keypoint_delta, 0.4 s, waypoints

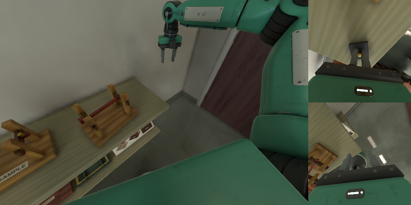R 80 275 582, 0 100 0, 97 0 26, 52. L -756 514 -156, -1 100 -1, 87 0 -49, 13. Base. Camera 547, 0 74 67, 100 0 0

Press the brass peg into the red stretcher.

R500500500 L501497501489500507511500494 B500500500
